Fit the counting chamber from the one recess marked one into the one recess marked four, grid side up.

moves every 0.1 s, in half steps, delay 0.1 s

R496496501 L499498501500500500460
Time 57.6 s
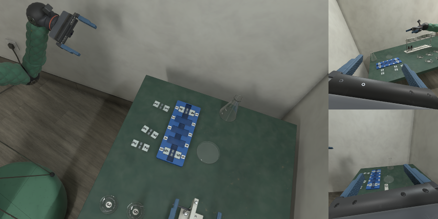C559 R543689283533507594594487468110e427725162 L449685428587507452454542422110e349794468

L510502499500498503460
L527506493500496508460
L551512486503496514500
L574520481503494520460
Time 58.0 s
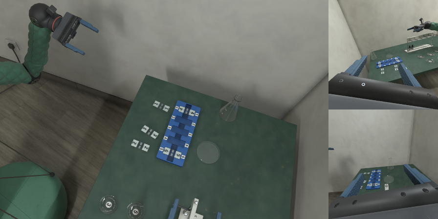C559 R543689283533507594594487468110e427725162 L454686427588511454453541421078e351793469

L588526478501490524474e575470505
R497496500 L595530477501490527500e586468497
R497496500 L601530474503490528500e592464494
L599532473503490528500e589462491
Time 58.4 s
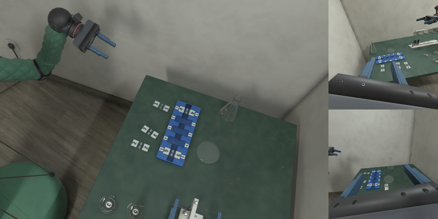C559 R543689283533507594594487468110e427725162 L474692422587528459451533419044e366786471

L598534474503488528500e589462485
L598536474503488528500e588464478
L598536474503490528500e587464474
L595536474503490528500e584464468
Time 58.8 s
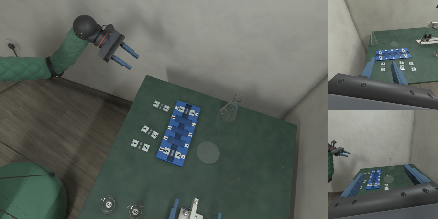C559 R543689283533507594594487468110e427725162 L496700416582546467452524416044e384778469

L594540475503490528500e580464464
L595542474503490528500e578464460
L591544475503490528500e574464458
L591548475503488528500e573464457
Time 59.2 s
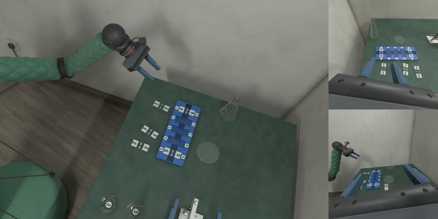C559 R543689283533507594594487468110e426724162 L517710411572564473454516413044e401770462

L589552474504488527500e570464454
L585554475504490527500e566466450
L581560477503490528500e560462455
L578568477503490528500e554448478
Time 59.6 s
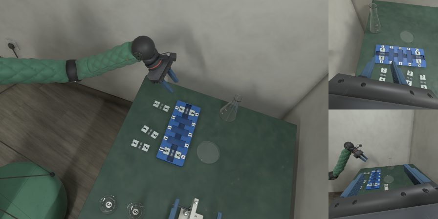C559 R543689283533507594594487468110e426724162 L535720406561577479458509410044e415763453

L568572481503490525500e547454479
L557574486501490524500
L541574488501492521500
L526568492501492518500
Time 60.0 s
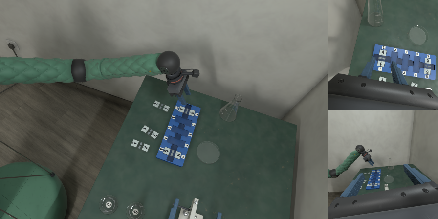C559 R543689283533507594594487468110e426724162 L551738401544589485464502407044e425754448

L513558496501494513500e511486494
L506546500e501488510
L500532503
L499524499
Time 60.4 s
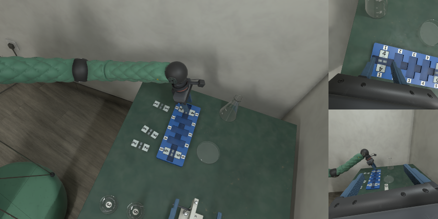C559 R543689283533507594594487468110e426724162 L555751400537592487467500406044e426752448

L499510499
hold
L499498501
hold
hold
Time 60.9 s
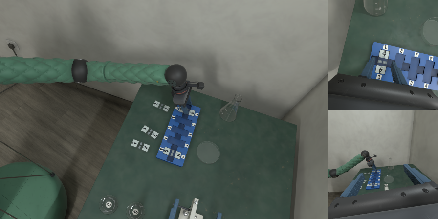C559 R543689283533507594594487468110e426724162 L555753400537592487467500406044e426754448

hold
L496496501
L496494501
L496494501
hold
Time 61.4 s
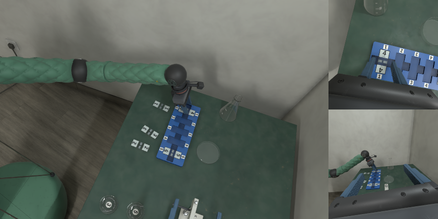C559 R543689283533507594594487468110e426724162 L554753400537592487467500406044e425754448

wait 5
L499502501500502503500
L500508500501502504500
L500514500503500506500
L500518500503500506500
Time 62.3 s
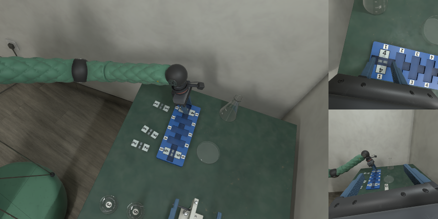C559 R543689283533507594594487468110e426724162 L555754400536592487466500406044e426753448

L500518500
L499516501
L497514503
L497508503
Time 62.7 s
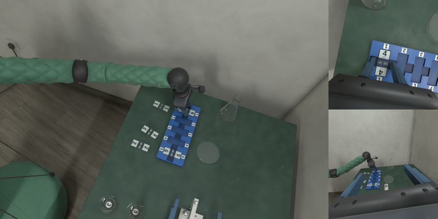C559 R543689283533507594594487468110e426724162 L555759400533594488466500406044e426754447

L497502500
hold
hold
hold
